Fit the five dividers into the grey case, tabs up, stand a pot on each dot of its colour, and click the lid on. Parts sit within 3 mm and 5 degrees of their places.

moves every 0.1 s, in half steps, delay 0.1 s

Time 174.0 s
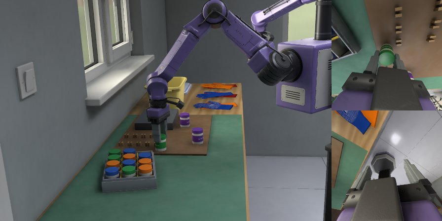C516 R610594755500600500582500557094e671507706 L487638624500600500545500589042e543521633

L498436496500504500500e533472504
L497408488500508500500
L484398463500514500500
L471404432500518500500
L458430400500522500500
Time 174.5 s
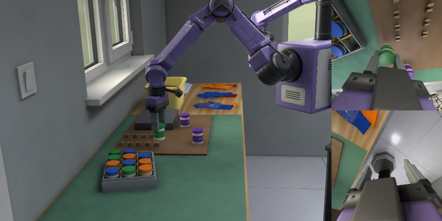C516 R610594755500600500582500557094e671507706 L485624622500600500549500587042e549516633

L449460380500526500500
L445488373500526500500
L448508379500524500500
L460522404498518501500
L472528433498512501500
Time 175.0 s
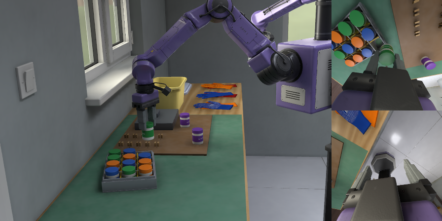C516 R610594755500600500582500557094e671507706 L476618600500600501562499578042e544516618

L485522465
L494512483498504501500
hold
hold
L500500500
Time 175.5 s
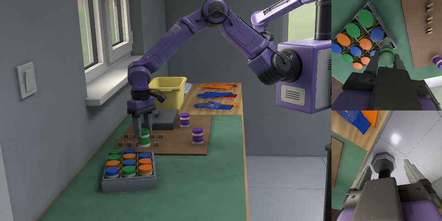C516 R610594755500600500582500557094e671507706 L473621593500600500566500575042e539519613

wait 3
L501510502e494506505
L502524499e489512505
L502552499
L500574500502498499500
L501582502
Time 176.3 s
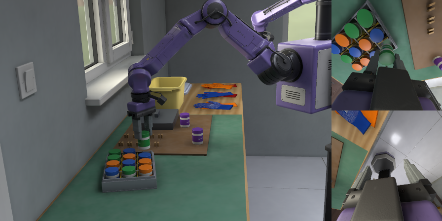C516 R610594755500600500582500557094e671507706 L473624593500600500566500575042e538520614

L501576502
L500558500
L500540500501500502510
L500522500500500500508
hold
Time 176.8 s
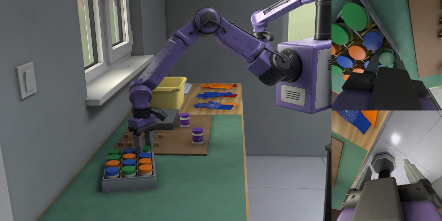C516 R610594755500600500582500557094e671507706 L473638593501600501565499576044e532527612

hold
L502500499
L502484499
L503466501
L500432509501504502500
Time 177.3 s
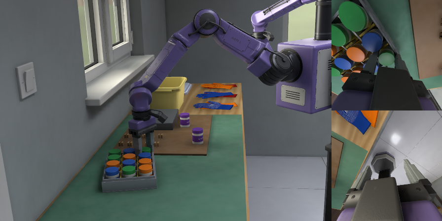C516 R610594755500600500582500557094e671507706 L473639593501600501565499576050e532528612

L502408523501508502500
L504412558501514502500
L507432597501520502480e543462548
L509460629504526503500e534474557
L507480643504530503500
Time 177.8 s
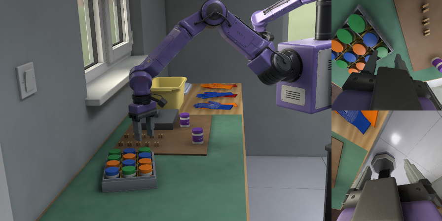C516 R610593755500600500582500557094e671507706 L473625600499600501570499572039e539520615

L510492649504534503500
L509496651504536503500
L511496650506538504500
L511498650506538504500
L511498650506538504500
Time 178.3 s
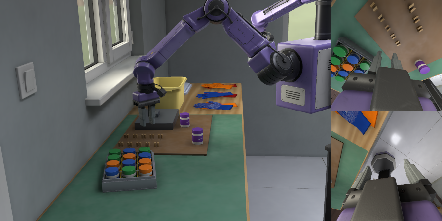C516 R610594755500600500582500557094e671507706 L475622629498600503584500555030e544518626

L510498653506538504500
L512500652507538501500e506520548
L510498653507540501500
L512500652507540501500
L511500650508540503500
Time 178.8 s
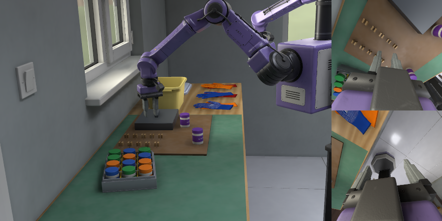C516 R610594755500600500582500557094e671507706 L477622658498600508595500532030e546520635

L511500650508538503500
L511500650507536501500
L512502652507534501500
L511506650507534501500
L511514646507532501500
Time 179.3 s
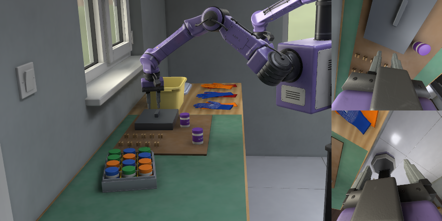C516 R610594755500600500582500557094e671507706 L480622687500599512600500506030e545528645

L511522637505530502500
L509532605504524500500
L506534573504516500500
L502528537
L499516516503504501500
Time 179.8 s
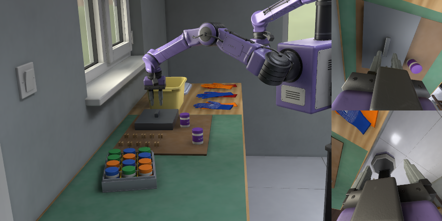C516 R610594755500600500582500557094e671507706 L482627711502599515599500487030e542543654

hold
hold
L500500500
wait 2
L500512500
L499526498
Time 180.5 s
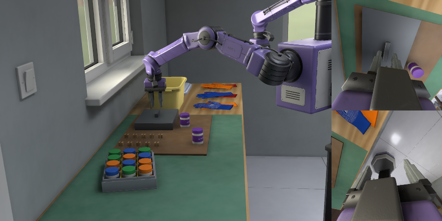C516 R610594755500600500582500557094e671507706 L482629713502599516599500486030e541545655

L499544498
L499554498
L500550500
L500540500
hold
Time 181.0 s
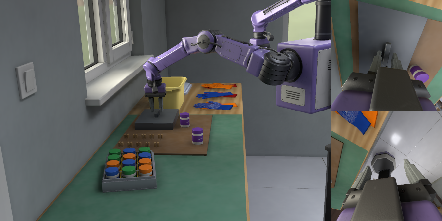C516 R610594755500600500582500557094e671507706 L482636713502599515599500486030e540549655

hold
hold
L500502500500500500470
hold
hold
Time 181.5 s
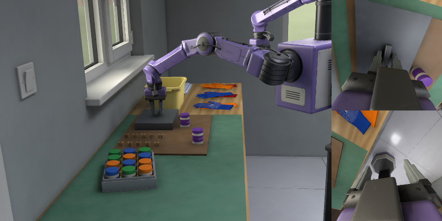C516 R610594755500600500582500557094e671507706 L482639713502599516599500486019e540551656

L500500500
L500498500
L500486500e507492505
L500468500
L499432494
L498404479500498500500
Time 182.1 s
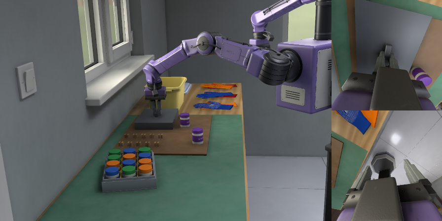C516 R610594755500600500582500557094e671507706 L482638713502599516599500486015e541550656

L494396447500496500500
L490408411
L484432381499494498500
L482456362499494498500
L480476354499494498500
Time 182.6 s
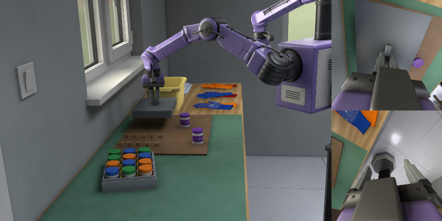C516 R610594755500600500582500557094e671507706 L480621703502599516599500488015e543535649

L480488349500494500500
L482496349500494500500e496454428
L482498349500494500500
L482500349497494499500
L482500349497492499500
